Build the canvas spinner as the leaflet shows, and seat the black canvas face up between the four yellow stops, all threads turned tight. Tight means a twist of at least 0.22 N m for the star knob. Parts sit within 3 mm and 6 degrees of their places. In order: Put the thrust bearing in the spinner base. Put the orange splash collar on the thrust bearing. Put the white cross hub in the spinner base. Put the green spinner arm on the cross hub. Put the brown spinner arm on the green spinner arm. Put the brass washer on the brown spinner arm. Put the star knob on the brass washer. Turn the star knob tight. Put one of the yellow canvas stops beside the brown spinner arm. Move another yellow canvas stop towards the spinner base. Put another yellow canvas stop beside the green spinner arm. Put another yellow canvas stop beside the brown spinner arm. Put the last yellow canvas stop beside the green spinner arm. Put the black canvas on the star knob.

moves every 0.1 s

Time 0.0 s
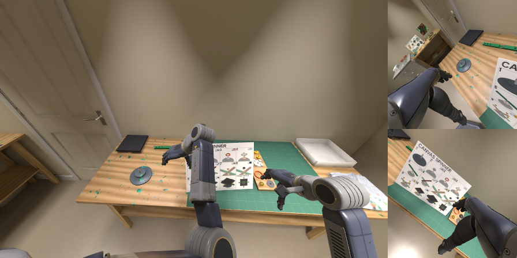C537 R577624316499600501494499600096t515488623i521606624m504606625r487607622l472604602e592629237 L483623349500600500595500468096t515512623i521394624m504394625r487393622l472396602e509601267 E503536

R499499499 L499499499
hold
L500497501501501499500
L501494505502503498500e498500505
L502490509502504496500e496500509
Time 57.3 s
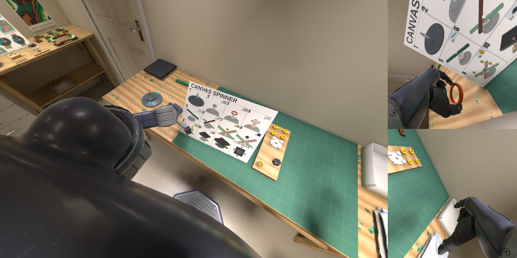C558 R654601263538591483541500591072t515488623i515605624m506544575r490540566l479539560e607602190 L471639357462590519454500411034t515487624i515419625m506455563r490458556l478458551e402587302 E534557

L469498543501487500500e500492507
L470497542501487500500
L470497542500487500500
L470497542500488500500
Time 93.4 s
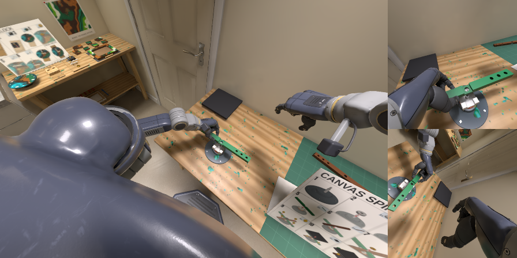C558 R580585313532591525439500580047t515505624i514589625m506543574r490540566l479539559e622575228 L527640327538588472435504424008t516468624i515436625m507455562r490457556l478458551e413602304 E534557

L500501497502500502500
L500506497
L499511498
L499513499
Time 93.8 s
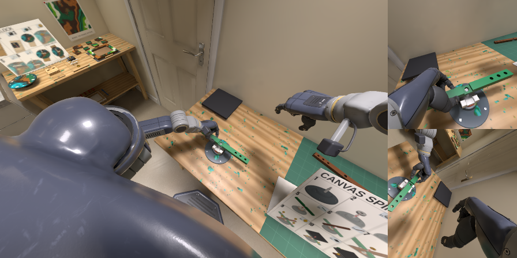C558 R580585313532591525439500580047t515505624i514589625m506543574r490540566l479539559e622575228 L527644327537589473435504424008t516468624i515436625m507455562r490457556l478458551e414603303 E534557

L500512499
L499509499
L499505499
L500503499
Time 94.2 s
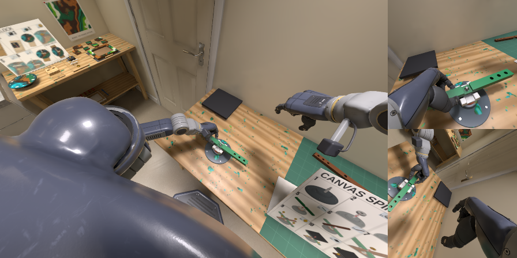C558 R580585313532591525439500580047t515505624i514589625m506543574r490540566l479539559e622575228 L527648327537589473435504424008t516468624i515436625m507455562r490457556l478458551e414604301 E534557

L500502499
L500501499
hold
hold
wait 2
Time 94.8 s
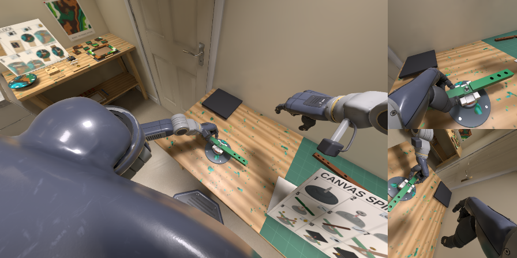C558 R580585313532591525439500580047t515505624i514589625m506543574r490540566l479539559e622575228 L527648327537589473435504424008t516468624i515436625m507455562r490457556l478458551e414604301 E534557

L500505499501500501500
L500510498
L500507498
hold
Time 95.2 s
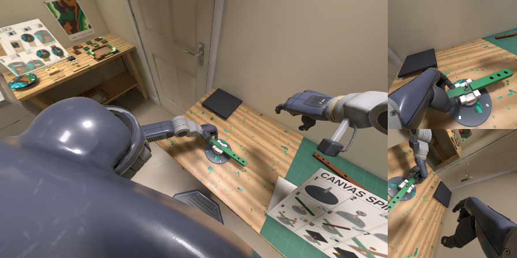C558 R580585313532591525439500580047t515505624i514589625m506543574r490540566l479539559e622575228 L527651327536590474435504424008t516468624i515436625m507455562r490457556l478458551e415605300 E534557

hold
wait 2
L500500499501500500500t502481493i503519493
Lt501500500i500501500
Lt500501500i500499500
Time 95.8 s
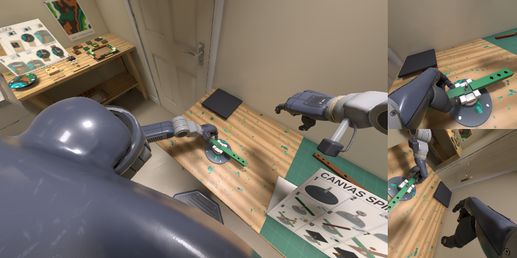C558 R580585313532591525439500580047t515505624i514589625m506543574r490540566l479539559e622575228 L527651327536590474435504424009t516469624i515436625m507455562r490457556l478458551e415606300 E534557

Lt500502500i500497500
Lt500503500i500497500
Lt500509500i500492500m500501503r500501502l500501501
Li500494500m500501507r500502506l500501503
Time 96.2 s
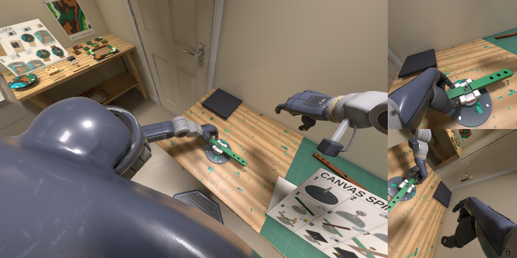C558 R580585313532591525439500580047t515505624i514589625m506543574r490540566l479539559e622575228 L527651327536590474435504424016t515474624i515431625m507456563r490458556l478458551e415606300 E534557

Lt500505500i500497500m500501509r500501504l500501503
Lr500501503l501502506
Lm500500505r500501505
Ll500500503
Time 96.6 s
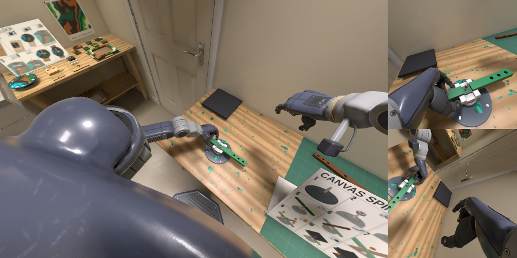C558 R580585313532591525439500580047t515505624i514589625m506543574r490540566l479539559e622575228 L527651327536590474435504424022t515479624i515428625m507457572r490460562l478461557e415606300 E534557

L499499499r500500504l500500502
L499494499
L499484499
L502481510500497500500l501500501
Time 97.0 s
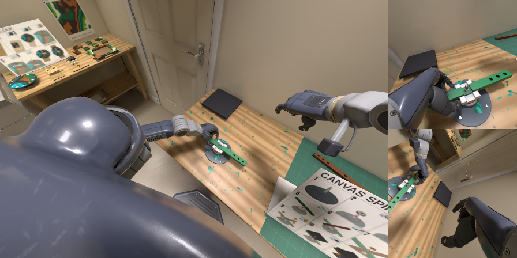C558 R580585313532591525439500580047t515505624i514589625m506543574r490540566l479539559e622575228 L527648327536590474435504424022t515479624i515428625m507457574r490460566l478461559e414605301 E534557

L505486529500493501500
L508492543500491501500
L509498550501489501500e520503521
L509502551501489501500
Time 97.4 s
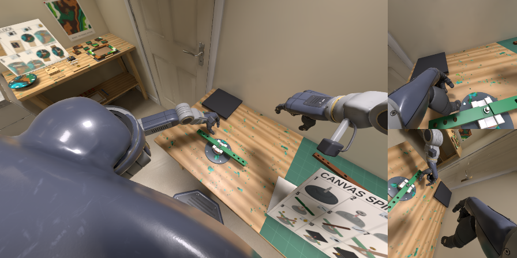C558 R580585313532591525439500580047t515505624i514589625m506543574r490540566l479539559e622575228 L530645344538590479446503416022t515479624i515428625m507457574r490460566l479461560e421606308 E534557

L508503550501489501500
L508503550501488501500
L508503551501488501500e524497522
L508503551501488501500e524493524
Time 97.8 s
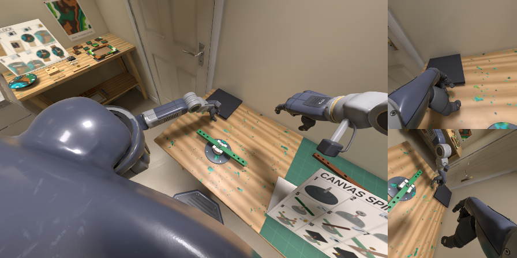C558 R580586313532591525439500580047t515505624i514589625m506543574r490540566l479539559e622575228 L534646367539591486460502408022t515479624i515428625m507457574r490460566l479461560e431606318 E534557

L509502551502488500500e526493523
L509502551502488501500e528492522
L508503550501489501500e530489522
L507502544502490501500e528489519
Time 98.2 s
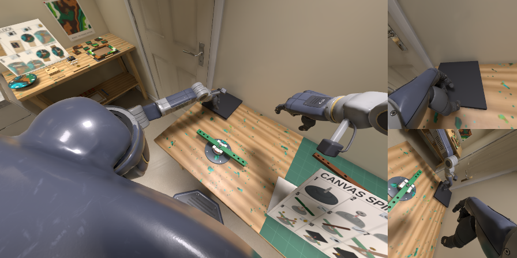C558 R580585313532591525439500580047t515505624i514589625m506543574r490540566l479539559e622575228 L538648390539592493477502403022t515479624i515428625m507457574r490460566l479461560e443602327 E534557

L505501534502492501500e523491514
L503500521501495500500e516494509
L501499509
L500499501501499500500
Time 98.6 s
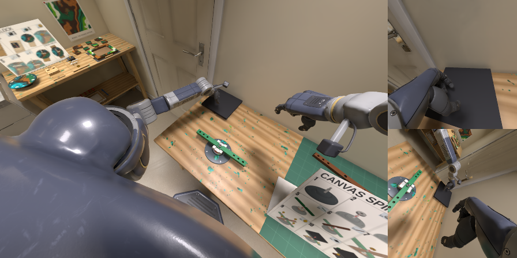C558 R580586313532591525439500580047t515505624i514589625m506543574r490540566l479539559e621575228 L540648400539592497484503401022t515479624i515428625m507457574r490460566l479461560e450599331 E534557

hold
L499500499
L499500499
hold
